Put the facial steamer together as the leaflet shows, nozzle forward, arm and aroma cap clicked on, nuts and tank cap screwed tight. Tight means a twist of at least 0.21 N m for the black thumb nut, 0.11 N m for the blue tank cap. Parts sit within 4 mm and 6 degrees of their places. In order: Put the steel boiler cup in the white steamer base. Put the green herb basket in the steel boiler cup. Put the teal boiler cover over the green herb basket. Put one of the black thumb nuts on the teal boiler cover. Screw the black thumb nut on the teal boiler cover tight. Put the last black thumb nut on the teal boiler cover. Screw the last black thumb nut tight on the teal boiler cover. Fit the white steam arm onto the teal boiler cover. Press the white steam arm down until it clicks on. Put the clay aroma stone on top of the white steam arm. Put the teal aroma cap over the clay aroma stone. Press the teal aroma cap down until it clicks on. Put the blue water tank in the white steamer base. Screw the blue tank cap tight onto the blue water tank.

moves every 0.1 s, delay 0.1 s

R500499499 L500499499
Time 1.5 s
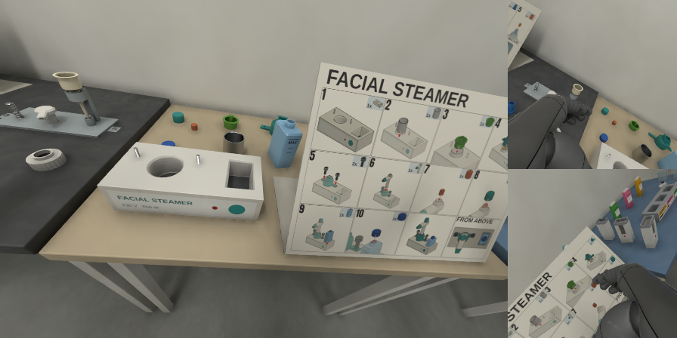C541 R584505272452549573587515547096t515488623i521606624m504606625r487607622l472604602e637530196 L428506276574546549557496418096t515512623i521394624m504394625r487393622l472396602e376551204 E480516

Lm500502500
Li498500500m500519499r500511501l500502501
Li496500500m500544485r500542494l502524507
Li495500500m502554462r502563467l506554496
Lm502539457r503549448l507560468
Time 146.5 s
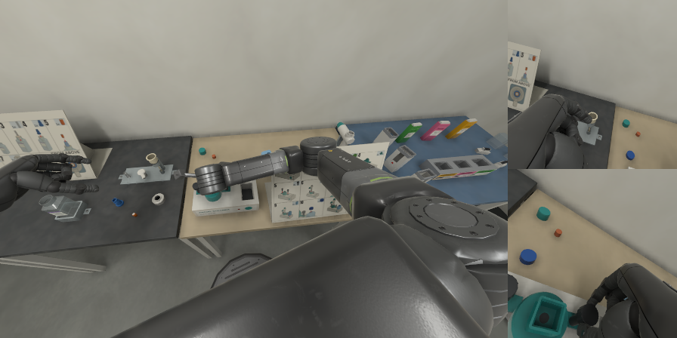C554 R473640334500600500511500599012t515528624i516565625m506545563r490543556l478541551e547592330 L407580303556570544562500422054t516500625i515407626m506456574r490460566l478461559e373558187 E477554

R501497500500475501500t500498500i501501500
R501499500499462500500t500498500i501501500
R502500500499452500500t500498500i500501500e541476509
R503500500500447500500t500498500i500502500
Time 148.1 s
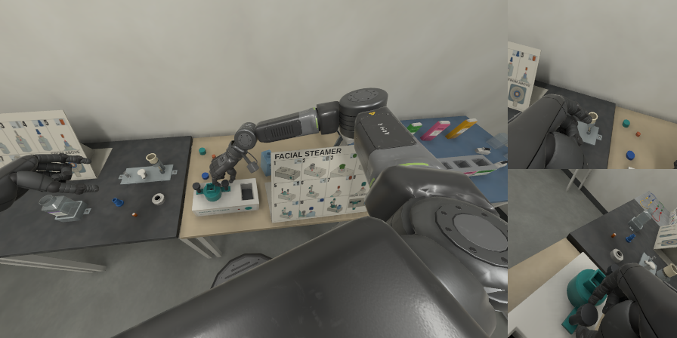C554 R473640334501600500409501458018t515524624i515570626m506544573r490540566l479539559e566565339 L407580303556570544562500422054t516500625i515407626m506456574r490460566l478461559e373557187 E477554

R500500499500446501500
R500499499500445500500
R500499500500445500500e446500499
R501499500500449500500
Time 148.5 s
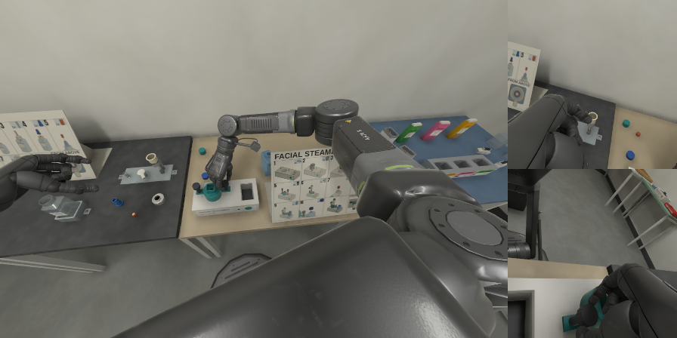C554 R473640334500600500460500408018t515524624i515570626m506544574r490540566l479539560e550571339 L407580303556570544562500422054t516500625i515407626m506456574r490460566l478461559e373557187 E477554

R502499500501467499500
R502499500501486499500
hold
hold
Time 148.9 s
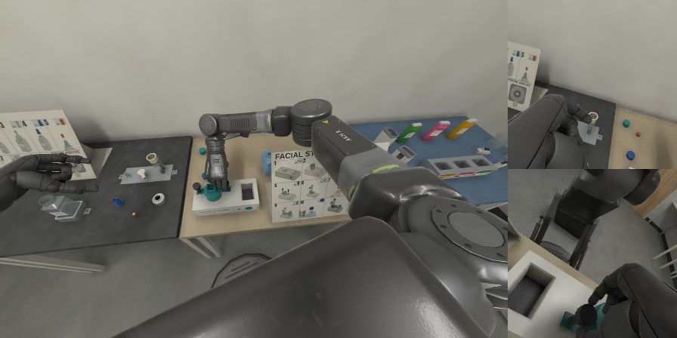C554 R473640334500600500508500400018t515524624i515570626m506544574r490540566l479539560e538570338 L407580303556570544562500422054t516500625i515407626m506456574r490460566l478461559e373558187 E477554

R502499500500500500500
hold
hold
R501500499500501500500t500504500i500494500
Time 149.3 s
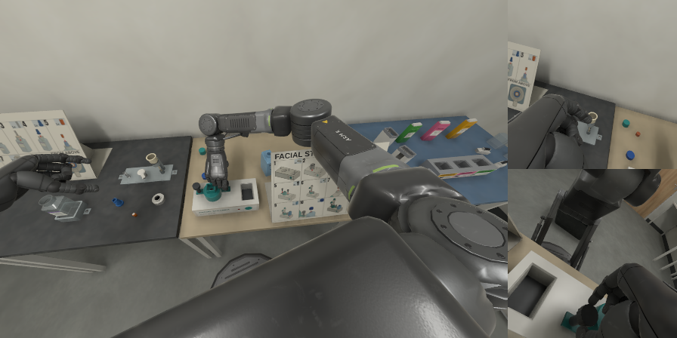C554 R473640334500600500508500400018t515524624i515570626m506544574r490540566l479539560e537570338 L407580303556570544562500422054t516500625i515407626m506456574r490460566l478461559e373558187 E477554

R501500499500503500500
R501500500500510500500t499504500i500494500
R501500500501520500500t500502500i501496499
R502500500501532500500t501509498i502489497m500499498r500500498l500500498e531500503
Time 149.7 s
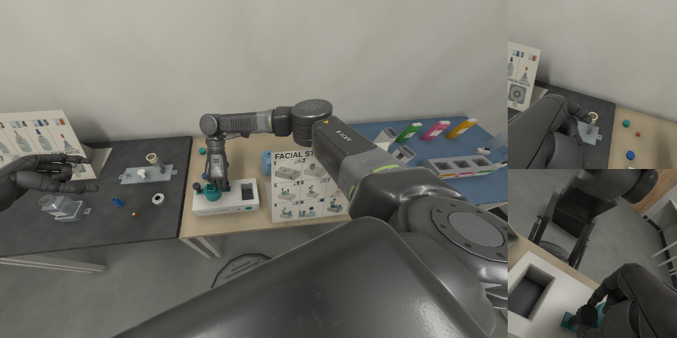C554 R473640334500600500502500400014t515526624i515566626m506544574r490540566l479539560e538571338 L407580303556570544562500422054t516500625i515407626m506456574r490460566l478461559e373558187 E477554

R502500500500544501500t502515495i502483494m500500497r500500497l501500497
R502499500500551501500t502518495i502482494m500500497r500500497e549497501
R502499500500554501500t503518495i503481494m500500497r500500497l501501497
R501499500500552501500m500500497r500500497
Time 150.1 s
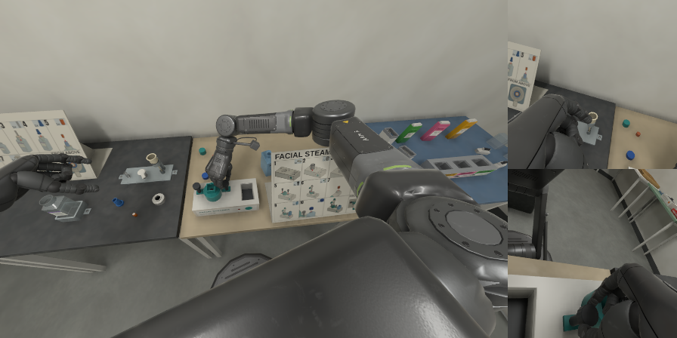C554 R473640334501600500441501419011t514528624i515564625m506544571r490540563l479539557e558570339 L407580303556570544562500422054t516500625i515407626m506456574r490460566l478461559e373558187 E477554

R501499500500547500500m500500497r500500497l500500498e532483499
R502499500500541500500m500500497r500500497l500500498e518474502
R502499500500535500500
R502499500500531501500t504517495m500500497r500501497l500501498e506479502
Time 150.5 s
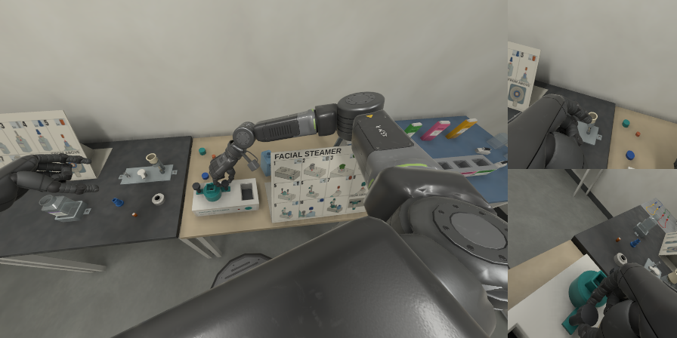C554 R473640334501600500407501464011t514528624i517565626m507544567r490540560l479540554e566565339 L407580303556570544562500422054t516500625i515407626m506456574r490460566l478461559e373557187 E477554

R502499499500528500500
R502499498500528500500t504517495m500500497l500501498
R501499498500531500500t505517495m500501498r499501499
R501499499500537500500
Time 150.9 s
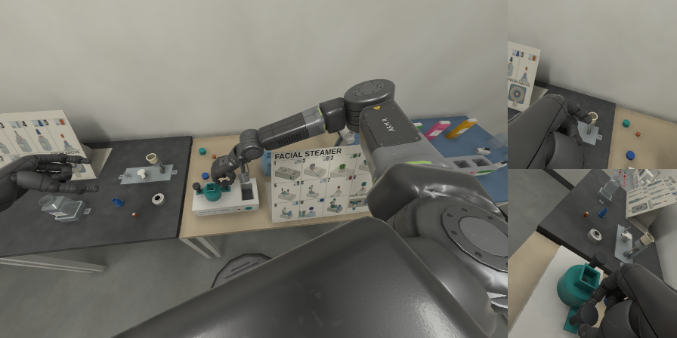C554 R473640334500600500400500505011t514528624i517565626m507544564r490541557l478541552e569560339 L407580303556570544562500422054t516500625i515407626m506456574r490460566l478461559e373557187 E477554

R501499499501543500500
R501499499501549500500r500501499l500501500e488534494
R501499499501553500500
R501499499500555500500
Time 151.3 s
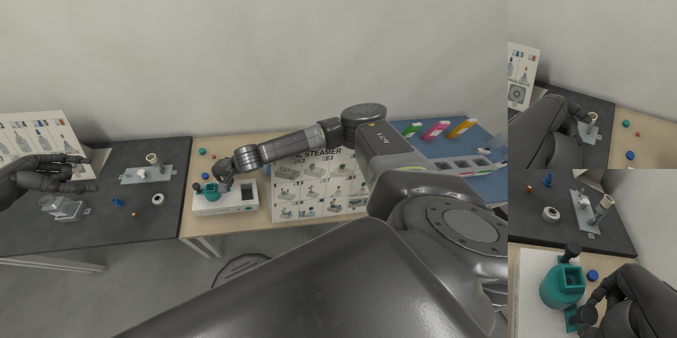C554 R473640334500600500419500558011t515528624i516565626m507545563r490542556l478541551e569573336 L406580303556570544562500422054t516500625i515407626m506456574r490460566l478461559e373557187 E477554

R500499499500555500500e457529494
R500499499500555499500
R500498499500552499500
R500498498500533499500
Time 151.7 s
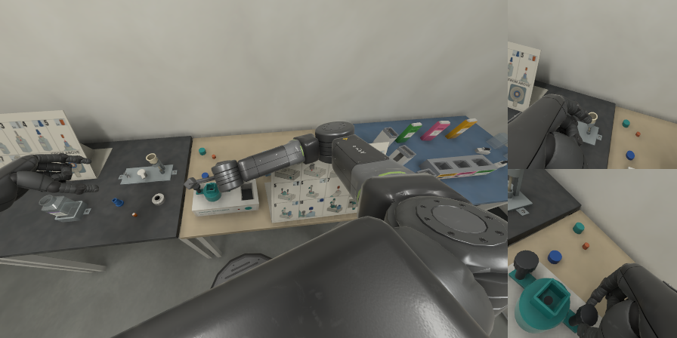C554 R473640335499600500482500598012t515528624i517564626m507545563r490543556l478542551e554585334 L406580303556570544562500422054t516500625i515407626m506456574r490460566l478461559e373557187 E477554

R500499499501514499500
Rt505518495e494498501
hold
hold
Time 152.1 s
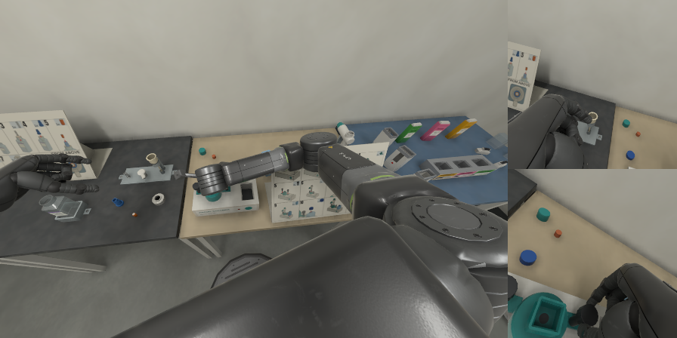C554 R473640335500600501512499599012t515528624i516564626m507545563r490543556l478542551e547590331 L407580303556570544562500422054t516500625i515407626m506456574r490460566l478461559e373558187 E477554

R500498499
R500498499499499500500t502509498i500490497
R500498499499497500500t500499500i500499500
R500499499499490499500i500501500
R500499499499480499500t500498500i501501500
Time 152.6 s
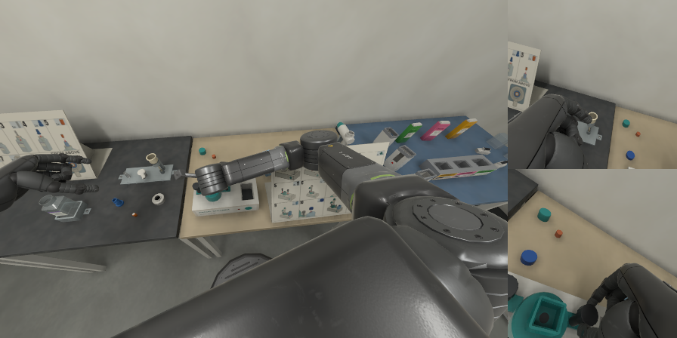C554 R473640334500600500509500600013t515527624i516566626m507545563r490543556l478542551e547588332 L407580303556570544562500422054t516500625i515407626m506456574r490460566l478461559e373557187 E477554

R501499500500467500500i501501500
R502499500500454500500t501497500i501501500e539477509
R503499500500447500500t500498500i500502500
R502499500499444500500m500500501r500500501e542469506
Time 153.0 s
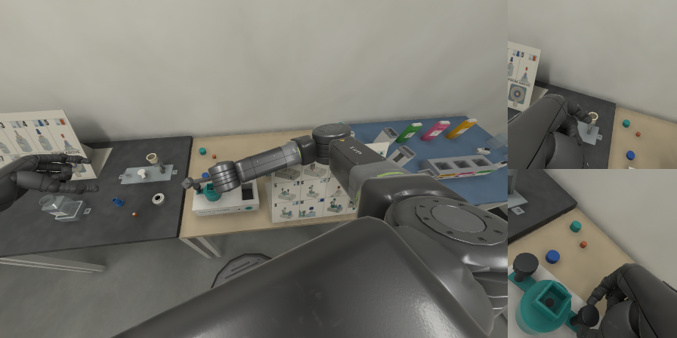C554 R473640334500600500468500595016t515525624i517568626m507545563r490543556l478542551e557583335 L407580303556570544562500422054t516500625i515407626m506456574r490460566l478461559e373558187 E477554

R502500500499444500500m500499505r500498503l500500503
R501500500499447501500i499501499m500498507r500498506l501498505e521464506
R501499500499452501500m500499507r500499504l501497506
R501498501499460501500m500500506
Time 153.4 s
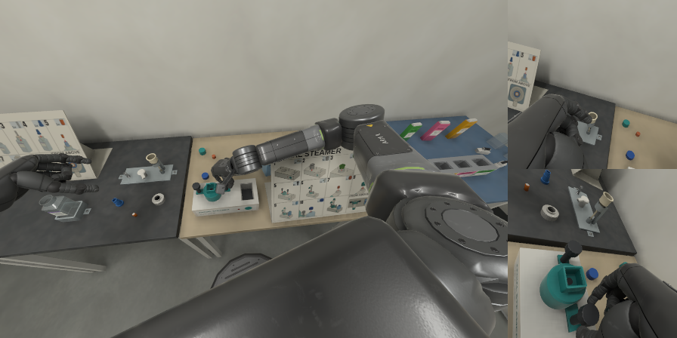C554 R473641334501600500411501545017t515524624i516570626m507544568r490541559l478541554e569570337 L406580303556570544562500422054t516500625i515407626m506456574r490460566l478461559e373557187 E477554

R501499501499466501500r500500502l500500502e489464508
R501499501500470501500l500500502
R500498502500473500500r500500502
R500499501500472500500m500500501r500500502e495511500
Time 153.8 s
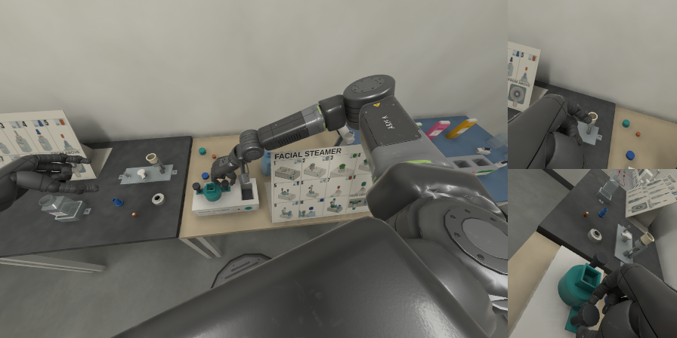C554 R473640334500600500400500496018t515524624i515570625m507543573r490541563l478540558e566556340 L407580303556570544562500422054t516500625i515407626m506456574r490460566l478461559e373557187 E477554

R500499500500469500500r500500502e500529497
R502500499499465500500r500500502
R502499499500458501500i499500500
R501499499500451501500
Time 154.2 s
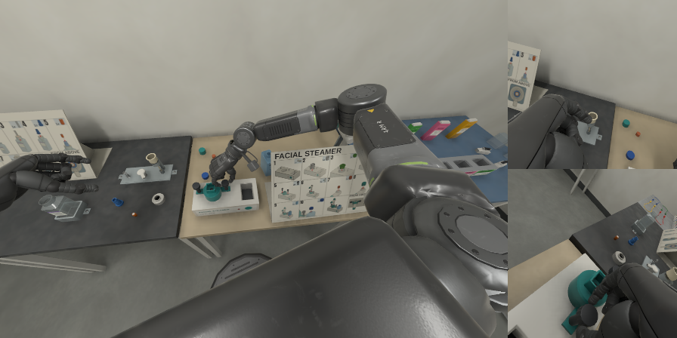C554 R473640334501600500411501455018t515524624i515570625m507543574r490540565l478539559e564563339 L407580303556570544562500422054t516500625i515407626m506456574r490460566l478461559e373557187 E477554

R500500500500446500500e456510501
R500499500500443500500
R500499500500443500500e446499497
R501499500500445500500
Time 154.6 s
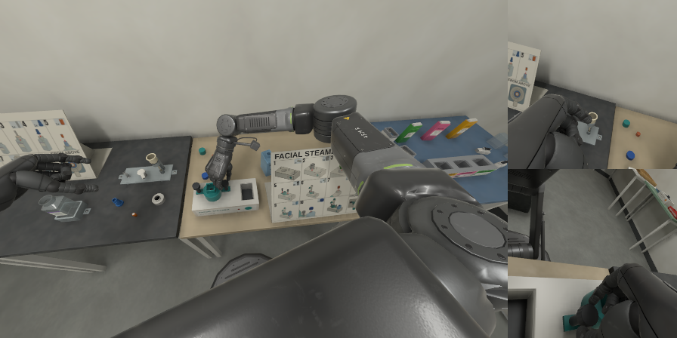C554 R473640334500600500464500407018t515524624i515570625m507543574r490541566l478539559e549569339 L407580303556570544562500422054t516500625i515407626m506456574r490460566l478461559e373557187 E477554

R501499500501463499500
R502500500501484499500
hold
hold
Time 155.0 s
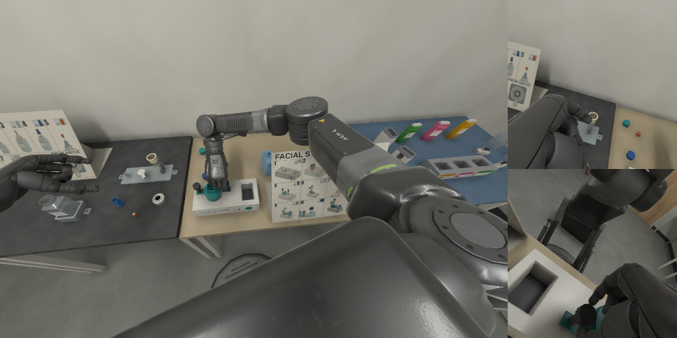C554 R473640334500600499516499401018t515524624i515570625m507543574r490541566l478539559e535569338 L407580303556570544562500422054t516500625i515407626m506456574r490460566l478461559e373558187 E477554

hold
R501499500
hold
R501500500
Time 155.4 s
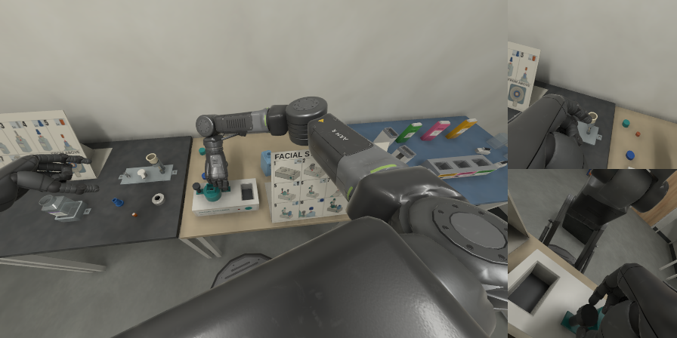C554 R473640334500600500516500401018t515524624i515570625m507543574r490541566l478539559e534569337 L407580303556570544562500422054t516500625i515407626m506456574r490460566l478461559e373558187 E477554

hold
hold
hold
R501499500500501500500t500504500i500496500
R501499500500503500500
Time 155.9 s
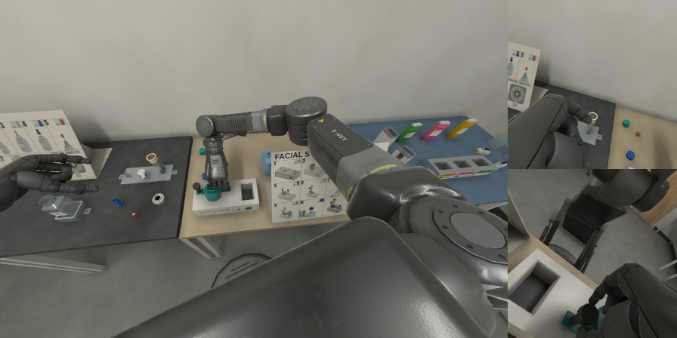C554 R473641334500600500516500401018t515524624i515570625m507543574r490541566l478539559e534569337 L407580303556570544562500422054t516500625i515407626m506456574r490460566l478461559e373558187 E477554

R502499500500509500500t500504500i500496500
R502499499500517501500t500501500i501500500e515498504
R502499499500526501500t501511497i502489497m500500499r500500499
R501499500500534500500t503523492i504477492m500500497r500500497l501500497
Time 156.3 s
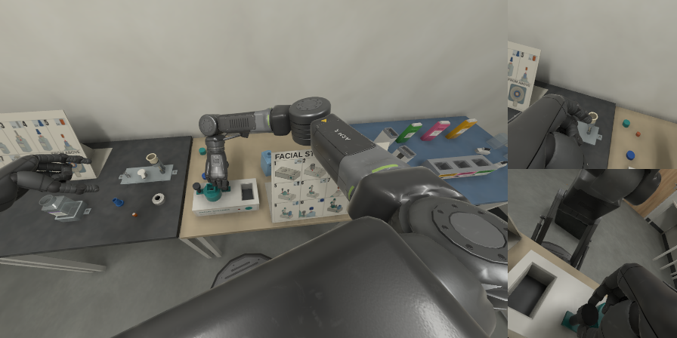C554 R473640334500600500499500400013t515527624i515567625m507543574r490541566l478539559e541569339 L407580303556570544562500422054t516500625i515407626m506456574r490460566l478461559e373558187 E477554

R501499499500538500500t504533486i505468486
R501498499500541500500m500500497r500500497e538496502
R502498499500541501500i504469486m500500497r500500497l501500498
R501498500500541501500t506532486m500500497l501500498
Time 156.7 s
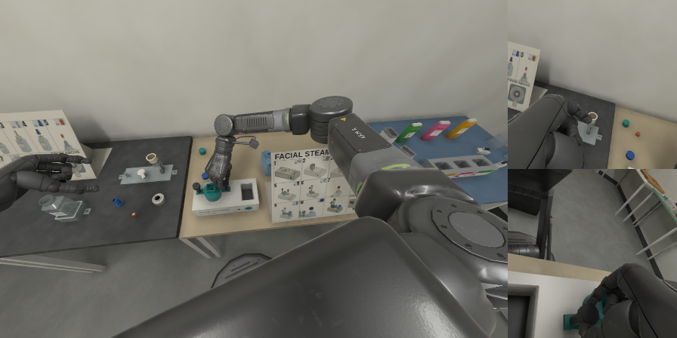C554 R473641334501600500454500411010t513529624i517565625m507543571r490540563l479539556e551569339 L407580303556570544562500422054t516500625i515407626m506456574r490460566l478461559e373558187 E477554

R501498500500540500500m500500497r500500497l500500498
R501498499500541500500e525483500
R501499499501538500500t507532487m500500497r500501497l500500498
R501499500500534500500
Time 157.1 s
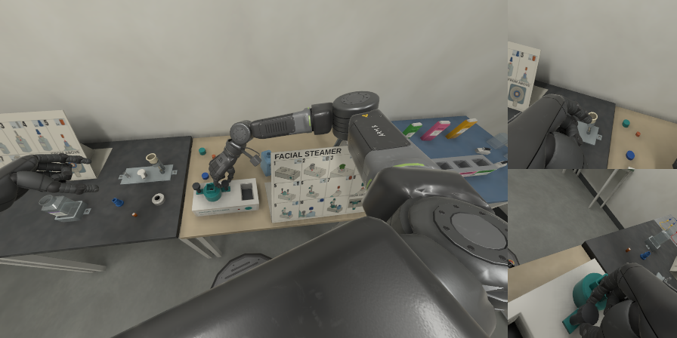C554 R473640334501600500410500457009t513530624i517565625m507544567r490540559l479539554e565562339 L407580303556570544562500422054t516500625i515407626m506456574r490460566l478461559e373557187 E477554

R501498500500530500500t508532486m500500497r500501498l500501498e505484501
R501499499500528500500
R501499499500528500500e509508497
R501499499500530500500t508532486m500501499r499501499l500501499
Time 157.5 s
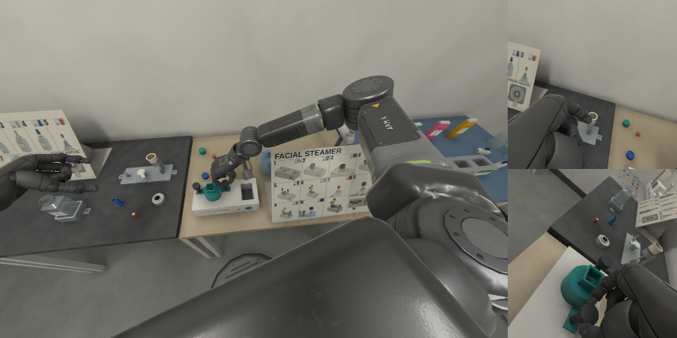C554 R473640334501600500400501492009t513530624i517565625m507544564r490541557l479540552e567558340 L407580303556570544562500422054t516500625i515407626m506456574r490460566l478461559e373557187 E477554

R501499499500536500500
R501499499500540500500
R500498499500542500500
R500498499500542500500e485526496
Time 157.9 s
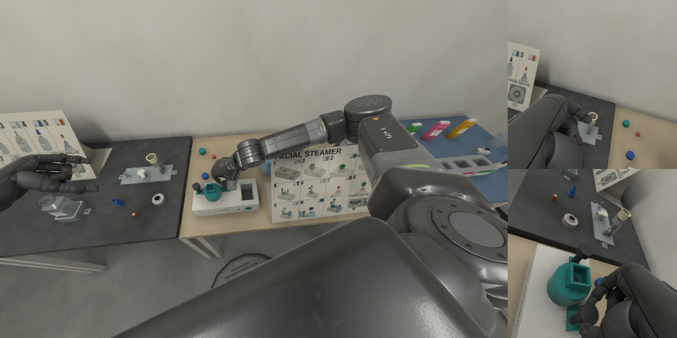C554 R473641334500600500408500539010t514530624i517565625m507544563r490542556l478541551e570569337 L406580303556570544562500422054t516500625i515407626m506456574r490460566l478461559e373557187 E477554

R500498500501542500500
R500498500501542500500t509532486r500501499l500501500
R500498500500542499500e467522497
R500498500500542499500
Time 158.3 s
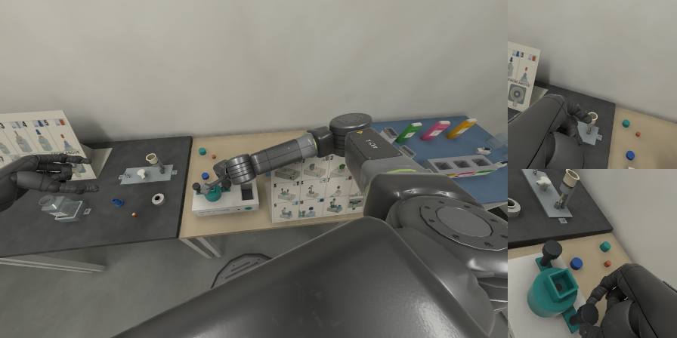C554 R473641334499600500450500587010t513530624i518565625m507545563r490543556l478542551e560581335 L406580303556570544562500422054t516500625i515407626m506456574r490460566l478461559e373558187 E477554

R500498500500542499500t511532486
R501498500500535499500e469515493
R501498500500522499500
R501498500500511499500t515532486
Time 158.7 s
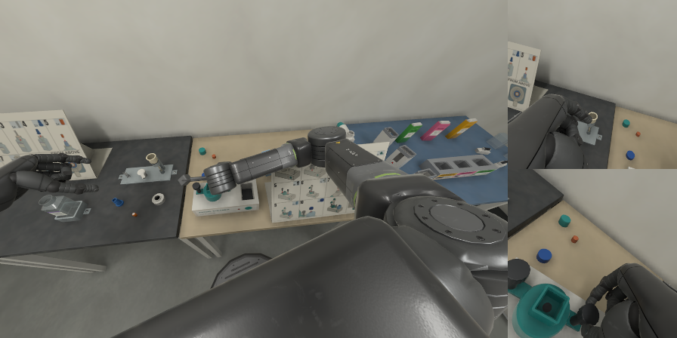C554 R473641334499600500495500600009t510530623i518565625m507545563r490543556l478542551e551587333 L407580303556570544562500422054t516500625i515407626m506456574r490460566l478461559e373557187 E477554

R502498500500507499500
R501499500500499500500t517533485
hold
hold
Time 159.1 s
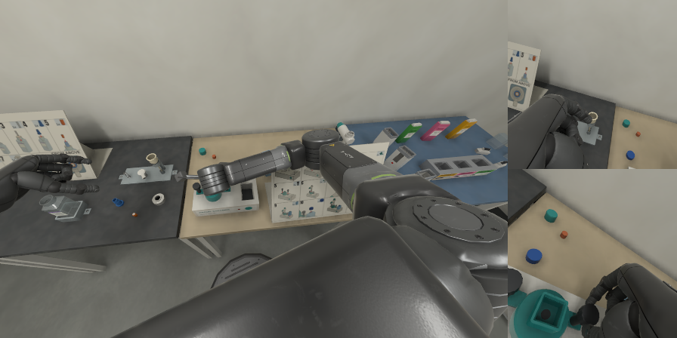C554 R473641334500600500502500600009t510530623i519564625m507545563r490543556l478542551e549588332 L407580303556570544562500422054t516500625i515407626m506456574r490460566l478461559e373558187 E477554

hold
Rt517533485
R501499500500502500500t518535484i503468485
R501498500500507500500t518536482i503467484
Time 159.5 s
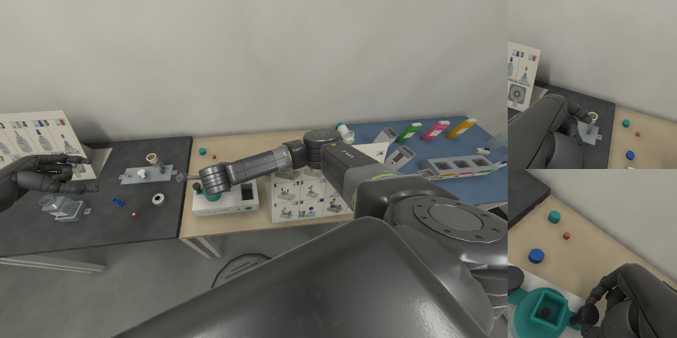C554 R473641334500600500501500600009t511530623i518564625m507545563r490543556l478542551e549588332 L407580303556570544562500422054t516500625i515407626m506456574r490460566l478461559e373558187 E477554

R501498500500513499500t518537482i504467484
R501498500500516499500
R501498500500516500500
R501499500500500500500
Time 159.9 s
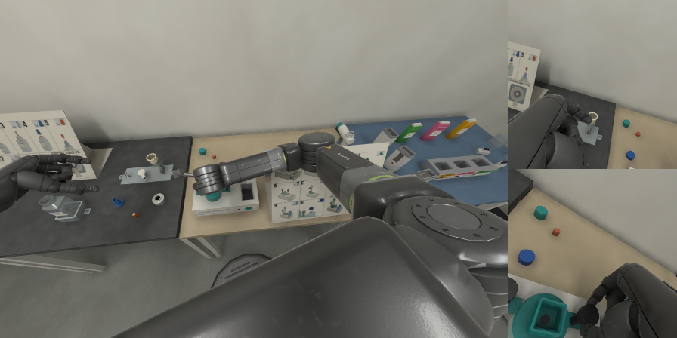C554 R473641334500600500520500598010t512530624i516564625m507545563r490543556l478542551e545591330 L407580303556570544562500422054t516500625i515407626m506456574r490460566l478461559e373558187 E477554

hold
Rt518537481i506468485
hold
hold
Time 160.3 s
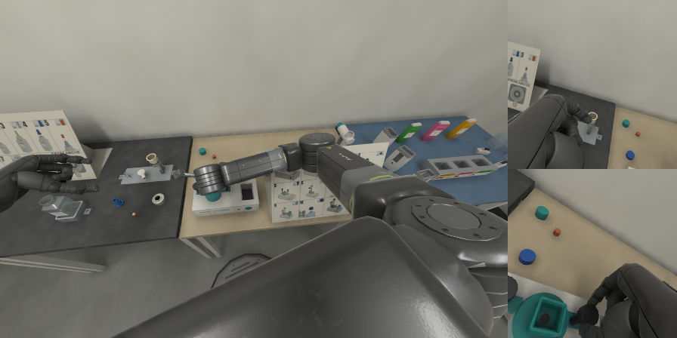C554 R473641334500600500513500599010t513529624i515564625m507545563r490543556l478542551e546590331 L407580303556570544562500422054t516500625i515407626m506456574r490460566l478461559e373558187 E477554

R501499500500501500500t516536483i506470487
R502498500500496500500t509518494i502485495
R502498500500491501500t500499500i500499500
R502498500500491501500i500501500
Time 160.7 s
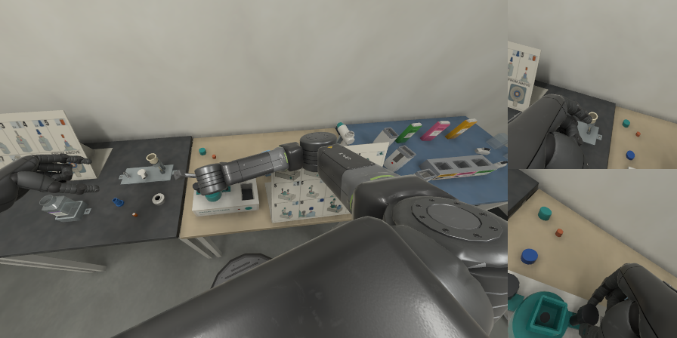C554 R473641334500600500509500600011t514529624i515565625m507545563r490543556l478542551e547590331 L407580303556570544562500422054t516500625i515407626m506456574r490460566l478461559e373558187 E477554

R502498499500494500500t500499500i500501500
R501498499500497500500t500499500i500502500
Rt500498500i500503500
R501499500
